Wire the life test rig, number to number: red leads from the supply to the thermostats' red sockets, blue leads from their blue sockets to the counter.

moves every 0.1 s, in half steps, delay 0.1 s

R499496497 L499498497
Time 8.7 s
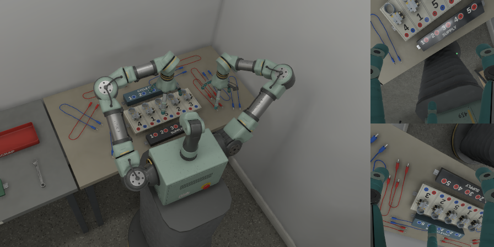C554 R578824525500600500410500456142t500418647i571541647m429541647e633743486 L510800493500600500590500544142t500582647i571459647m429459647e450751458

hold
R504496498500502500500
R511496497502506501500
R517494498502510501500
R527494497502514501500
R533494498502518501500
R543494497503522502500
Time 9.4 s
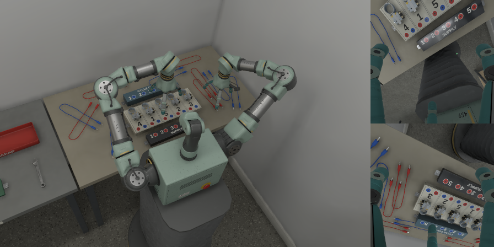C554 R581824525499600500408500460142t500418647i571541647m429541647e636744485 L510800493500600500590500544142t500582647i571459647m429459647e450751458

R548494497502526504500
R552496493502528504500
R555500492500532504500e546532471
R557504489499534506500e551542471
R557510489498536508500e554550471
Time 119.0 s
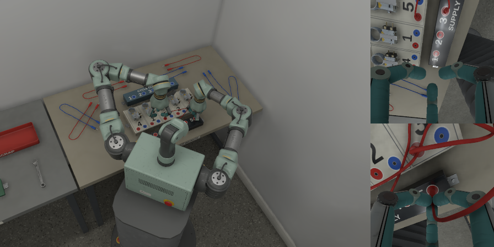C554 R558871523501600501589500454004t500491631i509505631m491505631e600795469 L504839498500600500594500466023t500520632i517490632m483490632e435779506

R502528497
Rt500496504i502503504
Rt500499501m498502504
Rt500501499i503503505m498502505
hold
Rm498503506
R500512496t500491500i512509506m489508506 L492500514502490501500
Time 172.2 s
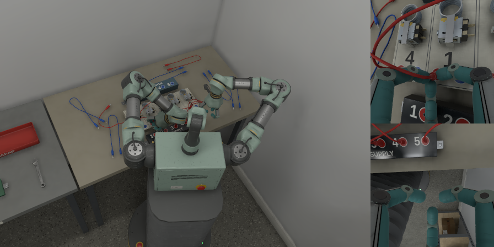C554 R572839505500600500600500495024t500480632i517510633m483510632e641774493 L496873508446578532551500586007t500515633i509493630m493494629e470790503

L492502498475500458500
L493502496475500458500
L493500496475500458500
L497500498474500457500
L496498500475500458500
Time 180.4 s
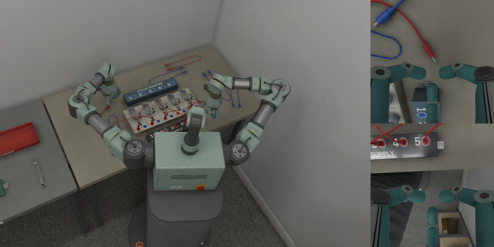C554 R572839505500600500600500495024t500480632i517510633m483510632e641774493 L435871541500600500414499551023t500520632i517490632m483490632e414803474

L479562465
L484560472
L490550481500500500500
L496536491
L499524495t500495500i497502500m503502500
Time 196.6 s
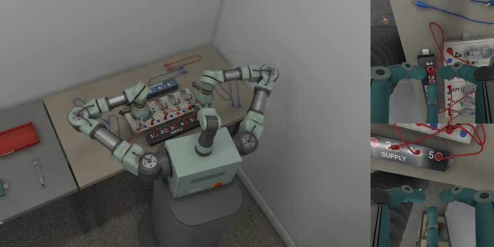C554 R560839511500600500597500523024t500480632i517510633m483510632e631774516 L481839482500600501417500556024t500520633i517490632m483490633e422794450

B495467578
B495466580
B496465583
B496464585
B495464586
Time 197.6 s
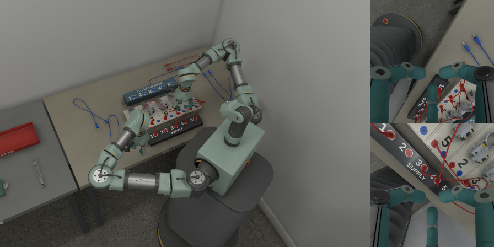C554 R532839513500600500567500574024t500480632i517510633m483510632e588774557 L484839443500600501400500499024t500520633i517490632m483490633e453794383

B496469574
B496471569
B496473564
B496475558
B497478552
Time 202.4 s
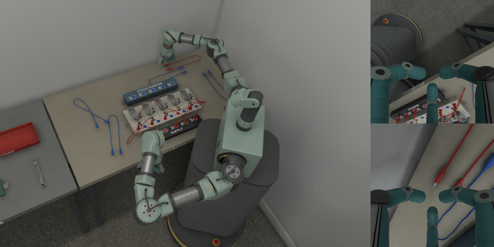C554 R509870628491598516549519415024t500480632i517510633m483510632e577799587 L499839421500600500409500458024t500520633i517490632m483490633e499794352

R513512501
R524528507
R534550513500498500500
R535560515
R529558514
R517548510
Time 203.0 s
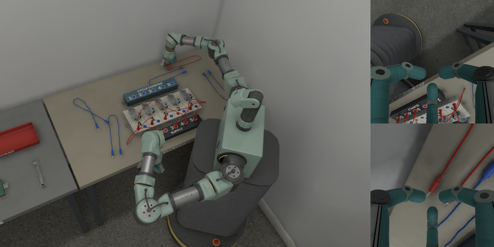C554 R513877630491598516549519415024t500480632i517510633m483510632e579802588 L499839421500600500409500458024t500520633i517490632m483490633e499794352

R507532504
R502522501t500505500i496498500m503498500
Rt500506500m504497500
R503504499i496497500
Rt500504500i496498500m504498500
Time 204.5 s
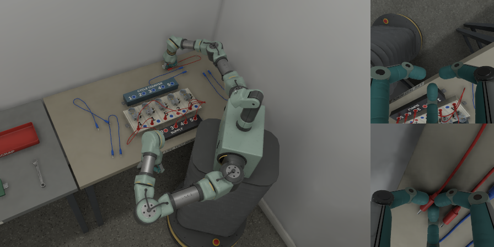C554 R515885632491598516549519415009t500485631i509507631m491507631e578806587 L499839421500600500409500458024t500520633i517490632m483490633e499794352

R502496497
R502486497
R502474497
R502452497t500506497i499495498m501494498
R502438497
R504446498
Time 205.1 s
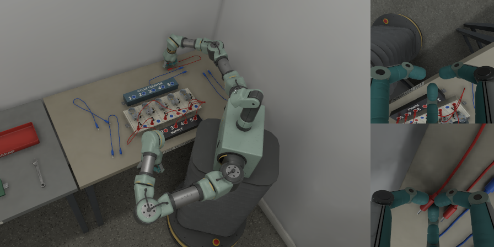C554 R515881632491598516549519415009t500485631i510507631m491507631e579804588 L499839421500600500409500458024t500520633i517490632m483490633e499794352

hold
hold
hold
Rm500493497
hold
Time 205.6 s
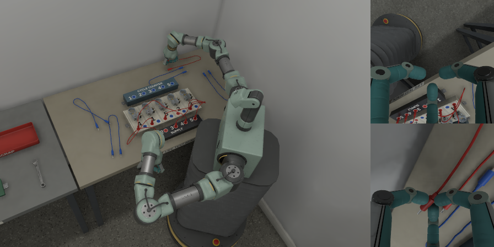C554 R515876632491598516549519415009t500485632i510507631m491507631e581802588 L499839421500600500409500458024t500520633i517490632m483490633e499794352

R501478494
R504450489
R508416470504498498500
R514392443507496492500
R519386410513492482500i500494498m499493498
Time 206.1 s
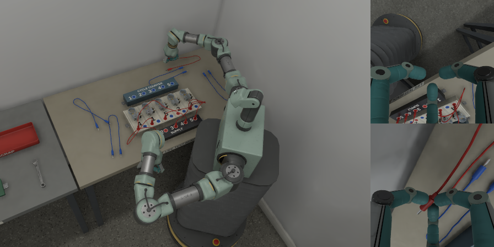C554 R516868630491598517550519416009t500485632i510507631m491507631e583799589 L499839421500600500409500458024t500520633i517490632m483490633e499794352

R527396384519490471500
R531414361522486462500e493454496
R531434348525484457500e464452491
R534450340525484452500
R537466334527484449500
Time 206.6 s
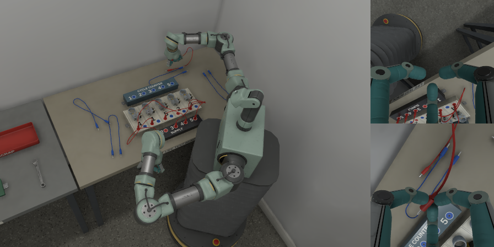C554 R522850605510595531562518423010t500485632i510506631m490506631e587790589 L499839421500600500409500458024t500520633i517490632m483490633e499794352

R538480333525484448500
R539494331523484447500e367444447
R539506331522486446500e350454433
R539518331521488447500e336474416
R538532335518490448500e332498402
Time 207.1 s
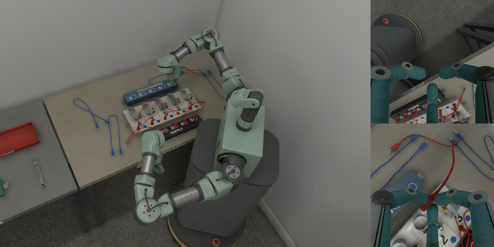C554 R530847571537578550575507434010t500485632i510506631m490506631e566779582 L499839421500600500409500458024t500520633i517490632m483490633e499794352

R538548340515490453500
R536566352513494461500
R532582371509496473500
R525586404503498483500e421592432
R517580441e452578452
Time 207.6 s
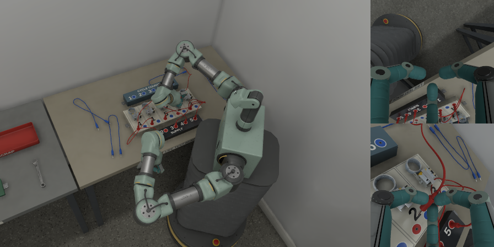C554 R537858541554559560578492438010t500485632i510506631m490506631e535786562 L499839421500600500409500458024t500520633i517490632m483490633e499794352

R511560469i494496496m506496496e474552474
R507536488e487530486
hold
hold
Rt500506498i496496497m503496497
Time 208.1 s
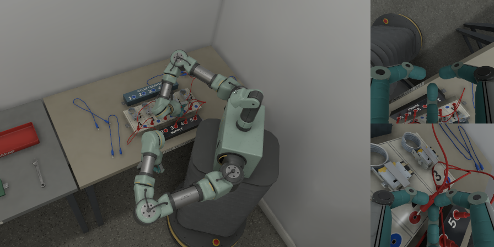C554 R538868535555559560578490438008t500486631i509507631m492507631e529797556 L499839421500600500409500458024t500520633i517490632m483490633e499794352

Rt500505499i498497498m502497498
hold
Rt500505498i497496497m502496497
R503498502
hold
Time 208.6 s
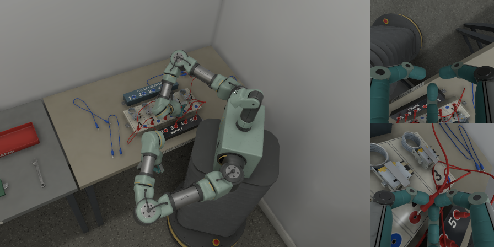C554 R538868535555559560578490438009t500486632i509508631m492508631e529797556 L499839421500600500409500458024t500520633i517490632m483490633e499794352

R502498504
R503498502
hold
hold
hold
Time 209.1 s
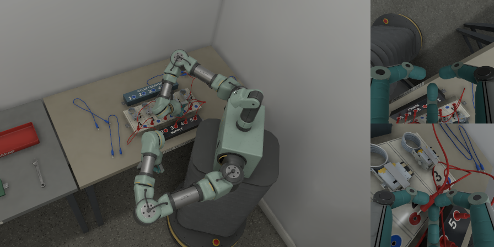C554 R539868536555559560578490438009t500486632i509508631m492508631e530797556 L499839421500600500409500458024t500520633i517490632m483490633e499794352

R503510495
R502522492500498500500
R499524490
R496518491
R493508489502502501500
R489500487502504504500
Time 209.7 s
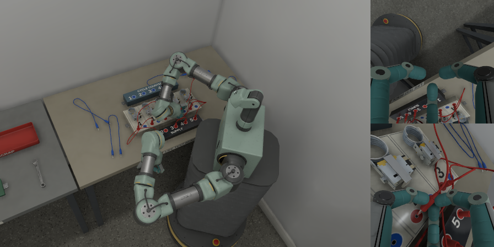C554 R538872535554559560578490439009t500486632i509508632m492508631e529800555 L499839421500600500409500458024t500520633i517490632m483490633e499794352

R487496483504506509500t500506497i496495496m504495496
R481494480501506514500t500507497i495494496m504494496
R479498476496506523500t500507496i494494495m505494496
R477502475490504526500t500508495
R483506481485502526500i492495494
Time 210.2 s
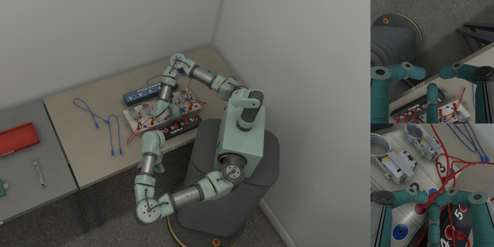C554 R536871532552562558577496436009t500485634i511507632m494508631e528800554 L499839421500600500409500458024t500520633i517490632m483490633e499794352

R490506490483502522500
R497502498477502524500
R499500502471502527500
R503500502465500529500
R506500501464500530500
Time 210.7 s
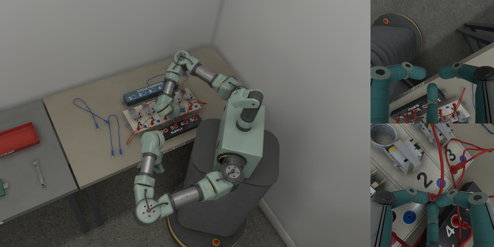C554 R533873529540578548576501435006t500486633i509508631m495504629e534801561 L499839421500600500409500458024t500520633i517490632m483490633e499794352

R507500499464500530500
R507498499463502532500
R507498499463502532500
R504498500463500532500
R505498503464500530500
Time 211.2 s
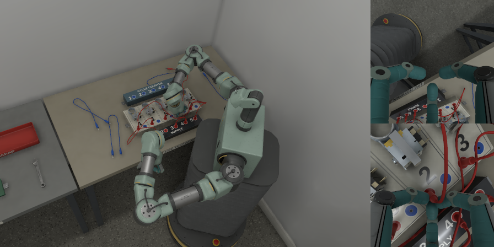C554 R533874529521594525576501435004t500486633i507509630m495502628e551804576 L499839421500600500409500458024t500520633i517490632m483490633e499794352

R503498506465500529500
R505498507470500524500
R504498509478500518500
R505498507487500511500
hold
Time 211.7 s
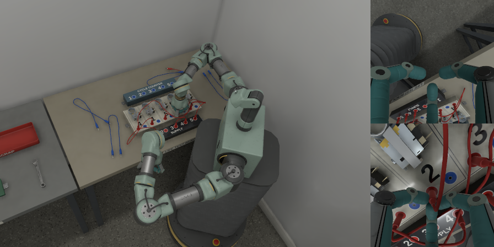C554 R533874529502600503576500435004t500487633i505509630m495502628e571806585 L499839421500600500409500458024t500520633i517490632m483490633e499794352

R504498505t500507496i498493498
Ri499493499m502500500
Rt500506497
Ri500493499m501500500
R502498501500500500500t500505497i500493499m501500500
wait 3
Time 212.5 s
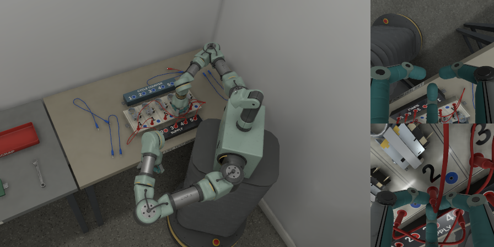C554 R532873529500600500576501436004t500488633i505510630m494502629e574806586 L499839421500600500409500458024t500520633i517490632m483490633e499794352

R503498499
hold
hold
hold
R503498499
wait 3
Ri498496499m501501500
R503498502t500503497i500497499m499502501
R504500505t500500498i504499501m495504502
R505500507t500496499i508501502m493505503
Ri508501502m493505502
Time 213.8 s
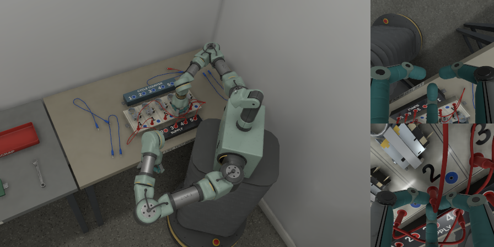C554 R533873529500600500576500436005t500487633i505510631m492503630e573806586 L499839421500600500409500458024t500520633i517490632m483490633e499794352

Rt500496500i508500502
Rt500498500i505498501m498502501
Rt500499500i502498500
Rt500501500
hold
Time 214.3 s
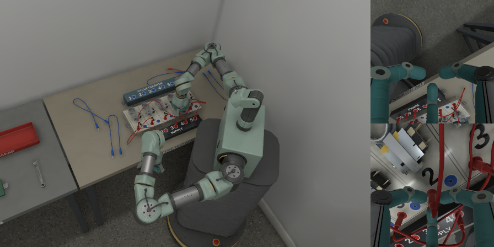C554 R533874530500600500576500435018t500483632i515509633m486508633e575806586 L499839421500600500409500458024t500520633i517490632m483490633e499794352

R502496497
R502484497
R501472498t500503500i497498500m503498500
R501472498t500505500i496497500m504497500
Ri496497500
Rt500504498i494496496m506497496
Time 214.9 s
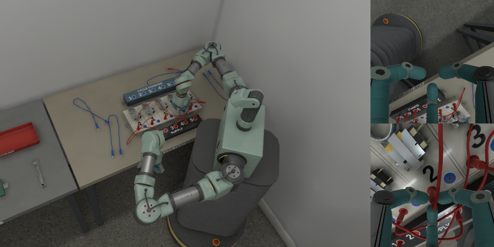C554 R533871530500600500576500435012t500486633i513508633m488507633e574805586 L499839421500600500409500458024t500520633i517490632m483490633e499794352

Rt500501500i498499500m501500500
R501502498
R501508498
R501514498i500500501
R503518499t500500501i501500501
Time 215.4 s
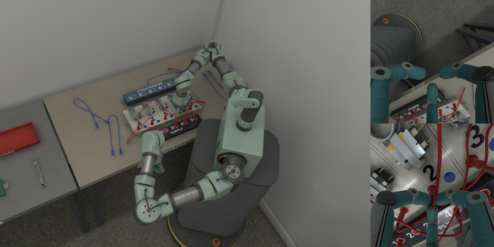C554 R533870530500600500576500435006t500489632i509506632m490506632e574805586 L499839421500600500409500458024t500520633i517490632m483490633e499794352

R503524499
R503526499i503501503
Ri503501504
Ri504501505
R503516499t500501500i501500503m502498499
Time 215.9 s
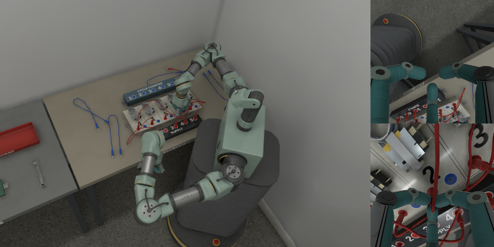C554 R533873530499600500576501435006t500489632i508506629m490506632e574806586 L499839421500600500409500458024t500520633i517490632m483490633e499794352

Rt500503499i499499501m504497498
hold
Rt500503499m504497498
R503510499t500501499i500499501m503498498
R503502499500500500500t500494501i507503503m496502500
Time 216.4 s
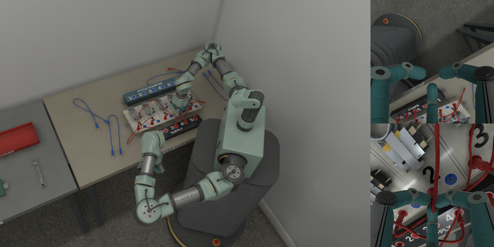C554 R533873530499600500576501435006t500489631i508506629m490506632e574806586 L499839421500600500409500458024t500520633i517490632m483490633e499794352

R503496499t500485502i515508504m487507501
R503492499502500501500t500482502i518510505m483509502
R503484499i517509504
R501472498t500493500i508504501
R501454503m497502500
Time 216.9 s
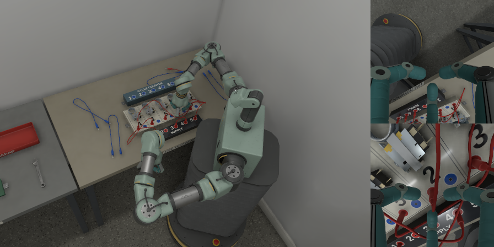C554 R533872530499600501576501435042t500471633i525515633m475514633e574806586 L499839421500600500409500458024t500520633i517490632m483490633e499794352

R499434511
R494418535
R487410571500502500500
R480414608500508500500t500506500i493496500m507496500
R475428637500518500500t500510500i491495500m509495500
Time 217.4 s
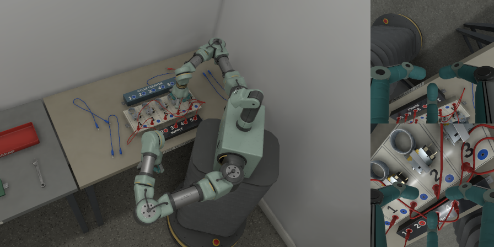C554 R531857538499600501576502435045t500469633i527515633m474515633e578799588 L499839421500600500409500458024t500520633i517490632m483490633e499794352

R472448654500530500500t500507500i495498500m504497500
R470468662500542500500t500504500i495497500m505497500
R468482666500550500500t500503500
R469494669500558500500t500500498i497498498m503498498
R469506669500560500500t500507495i489494493m511494493
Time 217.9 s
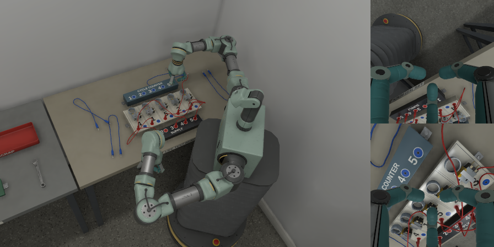C554 R524849570499600500557500418026t500479633i518510633m482510633e592796590 L499839421500600500409500458024t500520633i517490632m483490633e499794352

R470518667503564499500t500501499i497499499m503499499
R469530664503562499500t500505498i492496496m508496496e457502494 Le500500500
R468542661503560499500t500498503i505503504m495503504
R470556651503552499500
R473570632503540499500
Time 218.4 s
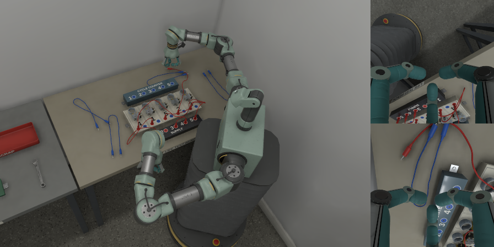C554 R517854605500600499516499401016t500482631i513508630m487508630e588796590 L499839421500600500409500458024t500520633i517490632m483490633e499793352

R480578604504528500500
R486576568
R494562535i501500500
R498538512
R500514500502500501500
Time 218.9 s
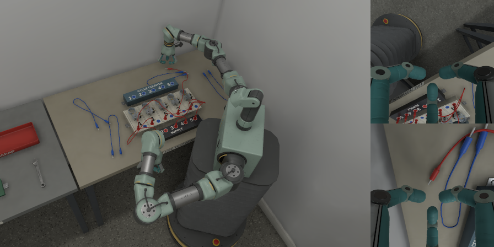C554 R513869623500600500500500400023t500480633i517510633m483510633e574802586 L499839421500600500409500458024t500520633i517490632m483490633e499794352

hold
R502498497
hold
R504500498
R511510497500498500500
R524526495
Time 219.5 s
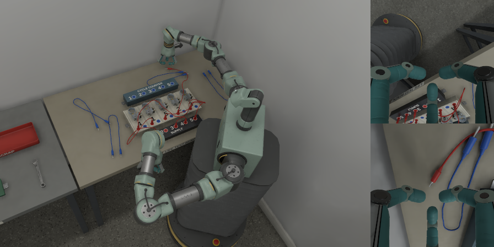C554 R513870623500600500501500400024t500480633i517510633m483510633e574803586 L499839421500600500409500458024t500520633i517490632m483490633e499794352

R534546496500496500500
R539560497
R531560497
R521552496
R511536497
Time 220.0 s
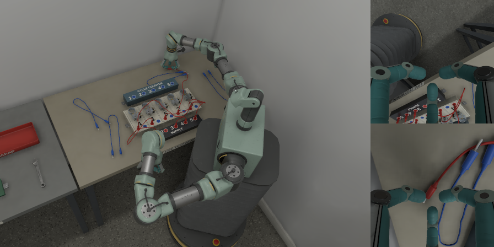C554 R519880623500600500503500400024t500480633i517510633m483510633e579807587 L499839421500600500409500458024t500520633i517490632m483490633e499794352

R506524497t500504500i497498500m503498500
R502512497t500505500i495497500m505497500
Rt500505500
Rt500502500i496498500m504497500
Rt500500499i499500499m501499499
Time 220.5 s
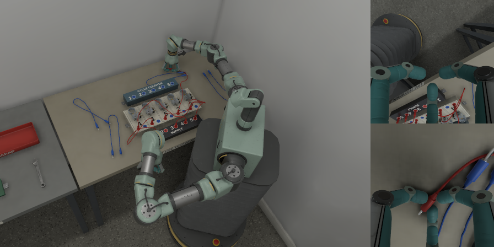C554 R520885623500600500503500400016t500484633i514508633m486508633e579809587 L499839421500600500409500458024t500520633i517490632m483490633e499794352

Rt500502498i497498497m504497497
Rt500505496i495497495m506496495
Ri494496496m507495495
Rt500505497
Rt500505498m504496497
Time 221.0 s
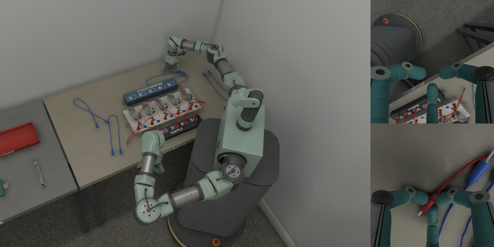C554 R520886623500600500503500400011t500485631i511507630m489507631e579809587 L499839421500600500409500458024t500520633i517490632m483490633e499794352

Ri497496498
hold
hold
hold
hold
R502490497m503495498
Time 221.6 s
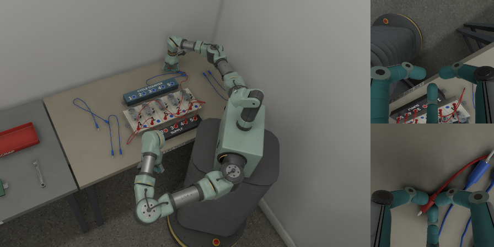C554 R520886623500600501503501400010t500485631i510506630m490507630e579809587 L499839421500600500409500458024t500520633i517490632m483490633e499794352

R502478497
R502456497
R502438497
R504444498
hold
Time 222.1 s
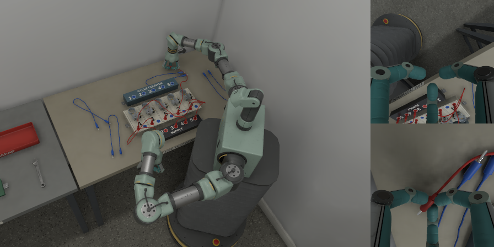C554 R520879623500600500503500400010t500484632i510506631m490506631e580807588 L499839421500600500409500458024t500520633i517490632m483490633e499794352

hold
Rt500506496i498495498m503495497
hold
hold
hold
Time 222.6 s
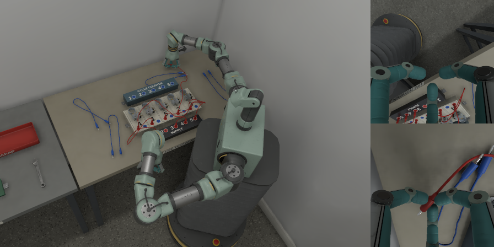C554 R520877623500600500503500400010t500484632i511506631m490506631e581805588 L499839421500600500409500458024t500520633i517490632m483490633e499794352

hold
R501494494
hold
R501494494
Ri498496498m502494497
hold
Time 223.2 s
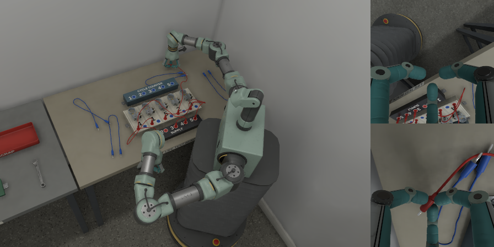C554 R520877623500600500503500400010t500484632i511506631m490506631e581805588 L499839421500600500409500458024t500520633i517490632m483490633e499794352

hold
R503466490
R502434480500498500500
R500402452505492496500
R502388420512482491500
